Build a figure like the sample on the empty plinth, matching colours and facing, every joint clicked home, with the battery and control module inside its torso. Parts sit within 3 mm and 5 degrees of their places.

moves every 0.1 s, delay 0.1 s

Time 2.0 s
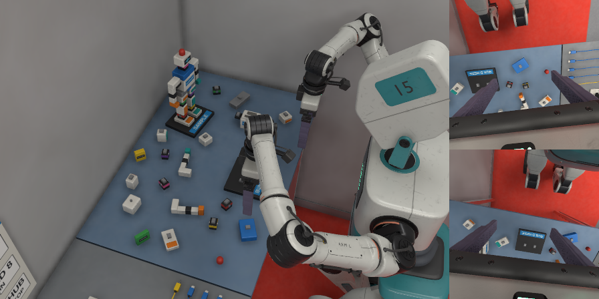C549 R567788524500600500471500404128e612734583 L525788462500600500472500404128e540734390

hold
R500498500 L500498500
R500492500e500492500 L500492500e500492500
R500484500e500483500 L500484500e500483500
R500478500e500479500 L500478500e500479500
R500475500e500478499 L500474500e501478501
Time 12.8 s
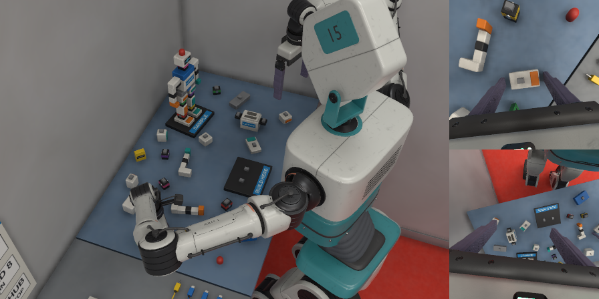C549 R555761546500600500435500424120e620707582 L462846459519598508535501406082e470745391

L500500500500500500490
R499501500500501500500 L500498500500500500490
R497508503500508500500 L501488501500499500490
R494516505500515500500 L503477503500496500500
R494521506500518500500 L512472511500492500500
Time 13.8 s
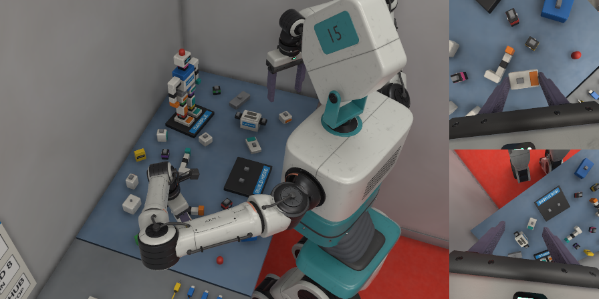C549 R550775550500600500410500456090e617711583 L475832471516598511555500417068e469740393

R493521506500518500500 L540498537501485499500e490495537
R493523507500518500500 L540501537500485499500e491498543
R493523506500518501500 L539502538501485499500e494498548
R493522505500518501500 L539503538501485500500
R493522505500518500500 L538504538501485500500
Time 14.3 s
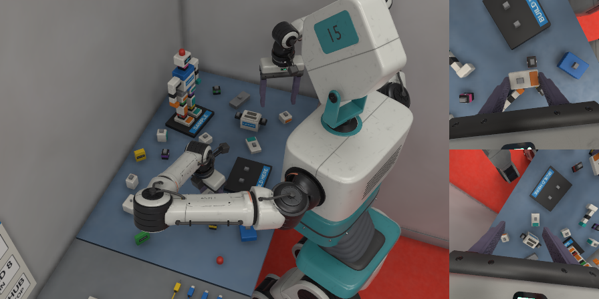C549 R546787554500600500401500490090e615713584 L497831492513598515577500436068e464737416

R493523506500518500500 L537506537501484499500
R493523506500518500500 L535508536500485499500
R492522505501518501500 L531509533500486500500e512508549
R492522505501518501500 L523510525501488500500e511507536
R492522504500518500500 L515510517501491500500
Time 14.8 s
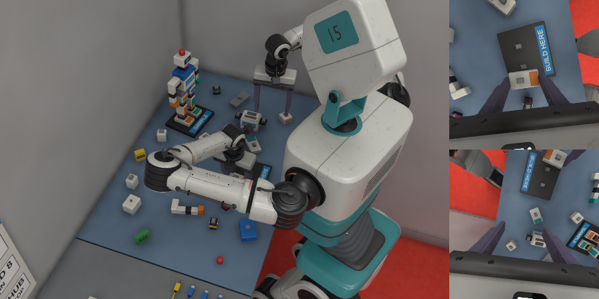C549 R542800557500600500403500525090e610717585 L516835512508598518591500460068e467741446

R491523503500518500500 L507506508
R491523504500518501500
R492522504500518501500 L500500500
R492522503500518500500
R491522503500518500500e487504498
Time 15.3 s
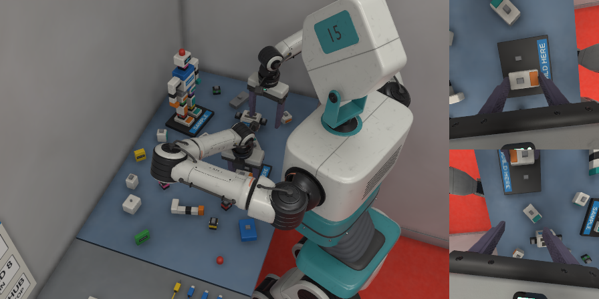C549 R538813559500600500418500557090e604721586 L520838517506598519594500467068e469743453

R491522503500518501500e488505498
R492521502500518501500
R492521502500518500500
R491521502500518500500
R492521501500518500500
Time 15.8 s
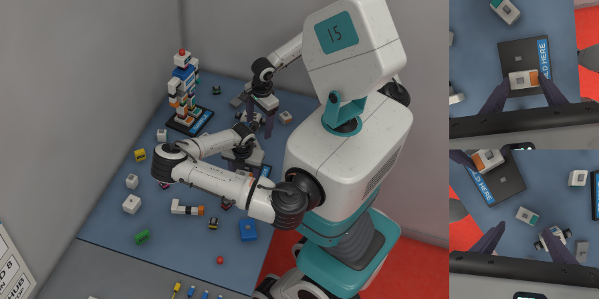C549 R533825560500600500443500582090e596726585 L521838517506598519594500467068e469743453

R493520500500517501500
R495517501501516501500
R498510500500510500500
R499503500
hold
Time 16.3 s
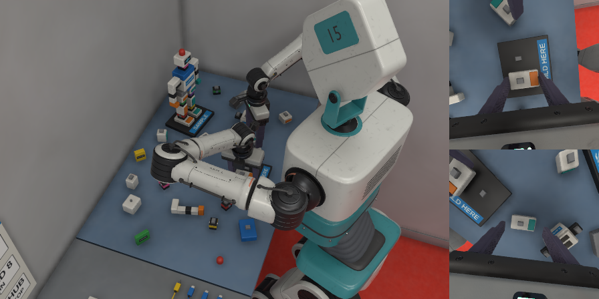C549 R530835561500600500470500595090e591730584 L520838517506598519594500467068e469743453

hold
R501508499501499501500 L500501498500499500500
R502517498501498501500 L500503497
R501521498 L499505498
R500520500 L499506500
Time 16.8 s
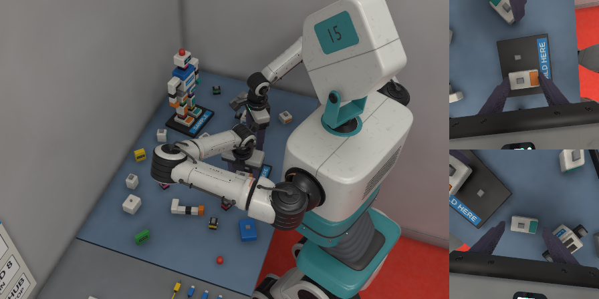C549 R530839560499600500468499595090e590732584 L520839516506598519595500468068e469744452

R500517500e498515501 L500508500500500499500
R500512500e501514502 L501511500
R500506501e500509501 L500512500
L501512500499500500500
L501513501
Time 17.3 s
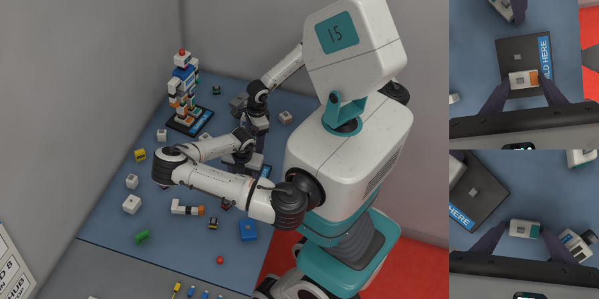C549 R530846560499600501468499595090e589739585 L520842516506598519595500468068e469746453

hold
hold
L501513500499500499500
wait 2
R499500501
R499500502
hold
R499501501
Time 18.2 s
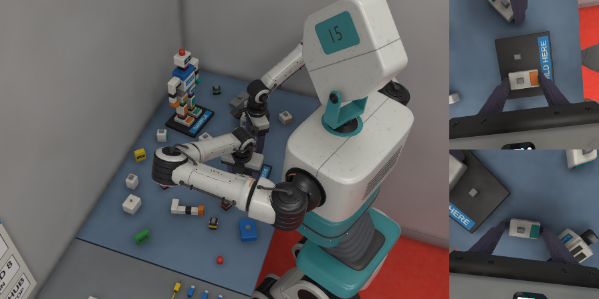C549 R530846560499600501468499595090e589739585 L520842516507598519595500468068e469746453

hold
hold
L500505500500500500500
L500499500
L500498500
L500498500501500500500
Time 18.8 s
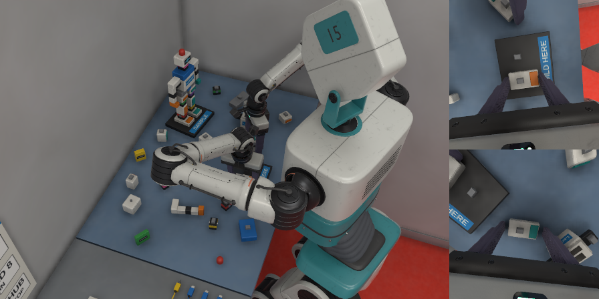C549 R530846561499600500468499595090e589739585 L520842516507598519595500468068e469746452

hold
hold
R500500500500500500460 L500498500500500500514
R500500500500500500460
R500501500500500500460
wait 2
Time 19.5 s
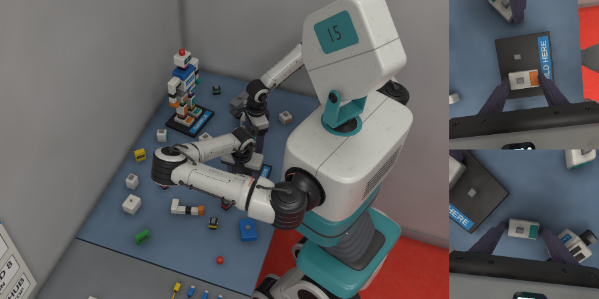C549 R530846561499600500468499595090e589739585 L520842516507598519595500468073e469746452

R500500500500500500460
R500500500500500500490
R500500500500500500490
R500499500500501500490 L500498499
R500492500500503500500 L499489497
R500484499500506500500 L498480495500502500500
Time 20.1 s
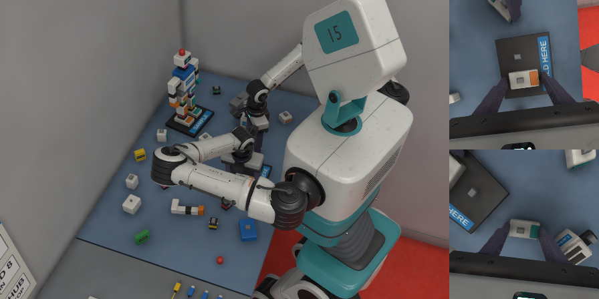C549 R530846560499600500469499595068e589739585 L520841516507598519595500468082e469745452

R500485498500512500500 L497479492499508501500
R500489497500517499500 L495484488498515501500
R499492495500518499500 L493490484497518501500e497487488
R498493493500518500500 L491494481497518501500e497489487
R498495492500519500500 L490496480498518502500
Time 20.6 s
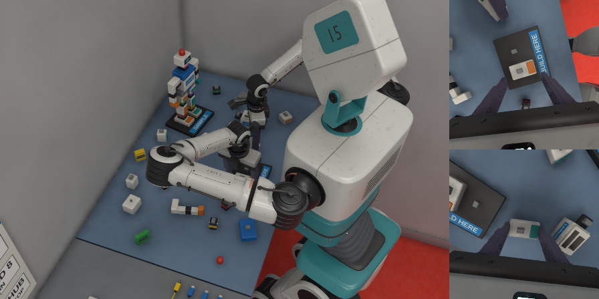C549 R530839559500600501492499600068e590735585 L518832510509598516587500450082e467738446

R498496491500519500500 L489497480498518502500
R498498490500518500500 L488499479497517502500
R498498490500518500500 L488500479498517502500
R498499490500518500500 L488500479498518502500
R498499490500518500500 L488500479498518502500
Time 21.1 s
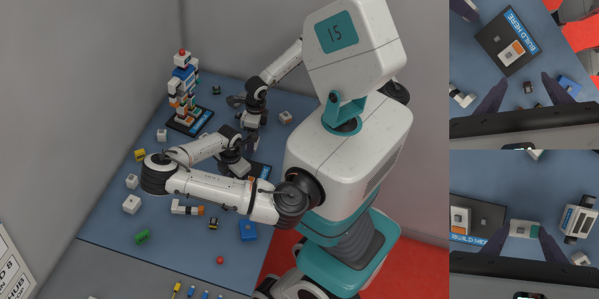C549 R529837554500600501528499596068e587734583 L512830499509599509565501424082e465736436

R498499490499518500500e493497496 L487500480498518502500
R498499489499519500500 L487500480498517503500
R498499489500519500500 L487501479499517503500
R498499489501518500500 L487501480499518503500
R498500490500518500500 L486501481499518503500e500495483
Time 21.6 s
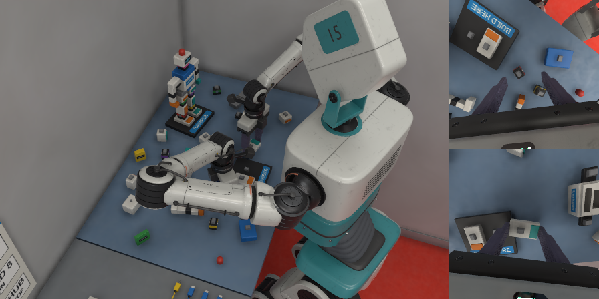C549 R527837548500600500560500580068e584733581 L505830487507600503535501406082e464735426

R498500490500518500500 L486501481499517503500
R498500489500518500500 L487502482499517503500
R498499489500519500500 L487503483499518503500
R498500489500519501500 L489506485499518502500
R498500489500518500500 L491507489500516502500
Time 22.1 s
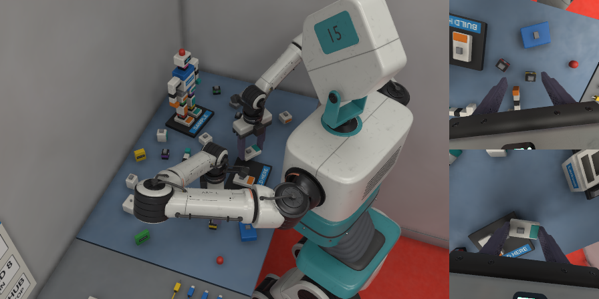C549 R526836542500600500585499553068e580732579 L498831477502600501501501400082e464734416

R498500489500518500500e492495494 L495505493500509502500
R498500489500519500500e492496494
R499500490500519500500
R499501490500518500500
R499501489500518500500
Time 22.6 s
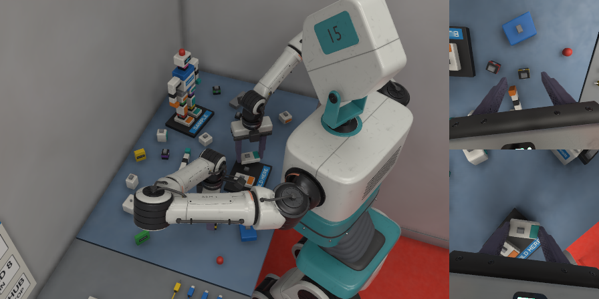C549 R525836536500600501598500520068e576731576 L495833474500600500486500401082e464735413

R499500489500518500500
R499501490500518500500
R498502492500519500500
R499503493499519500500
R500503494499517500500
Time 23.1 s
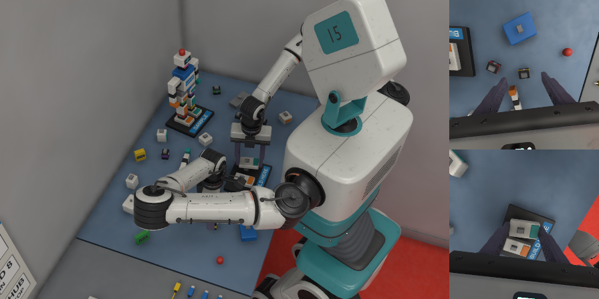C549 R525837531500600501599500484068e572731574 L495833474500600500486500401082e464734413

R500502497500510500500
hold
hold
hold
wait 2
R501500499
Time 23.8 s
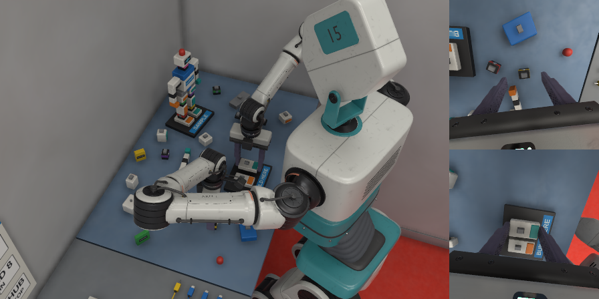C549 R525838529500600500595500469068e571732573 L495833474500600500486500401082e464734413

hold
R500500500
hold
hold
R500503500500501500500 L500510500500501500470
R500507499500502500500 L500519500500502500500e498517503
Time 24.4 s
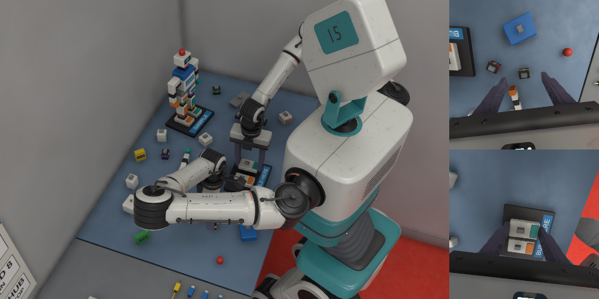C549 R525838529500600500595500468068e571732573 L495834474500600500486500401082e464734413

R500511499 L499522500e498518503
R500512500 L499521500e499514505
R500512500 L500517500
R500512500500500499500 L500512500500500500500
R500512500 L500506500
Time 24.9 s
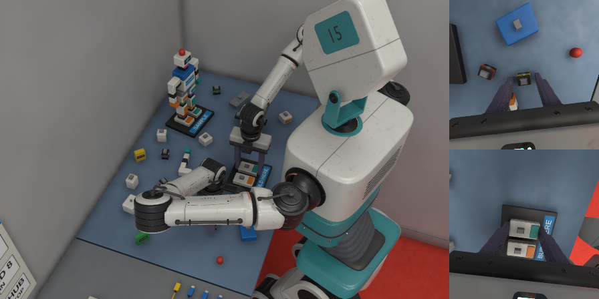C549 R525842529501600500594499467068e570735573 L495844474500600500485500401052e463742415

hold
L499501501
hold
R501511500
R500505500
R500499500500500500500
R500498500
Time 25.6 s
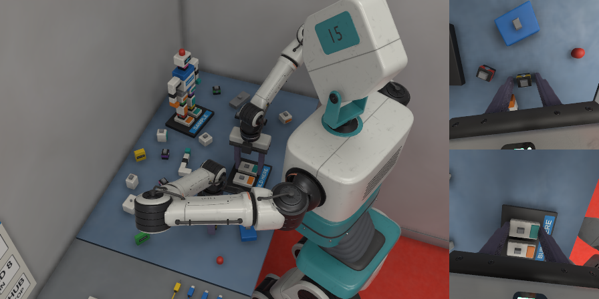C549 R525842529501600501594499467068e570735572 L495846474500600500484500401052e463743416

hold
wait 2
R500498500500500501540 L500500500500500500460
R500498500500500501540 L500500499500500500460
R500497500500500500540 L500500499500500500460
R500498500500500500540
